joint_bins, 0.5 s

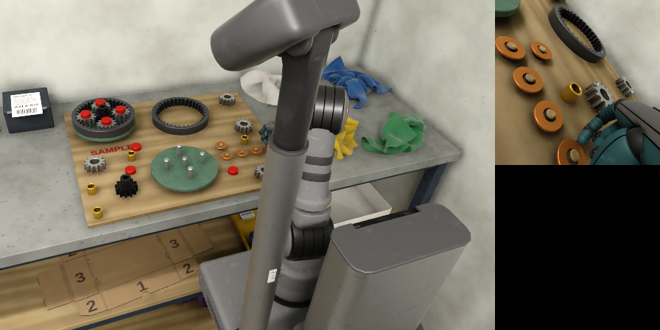R joints 11 10 -20 119 56 38 -90, 456 -120 20, 2 1 -100, 95 32 2, 17, tips 14 18 91, 14 59 92, 5 37 55. Torso joints 447. Base. Camera -464 419 814, 69 -35 -63, -38 -92 10

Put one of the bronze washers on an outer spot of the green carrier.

115 97 130 118 80 147 182 8 128 128 128 128 128 128 128 129 127 128 128 128 128
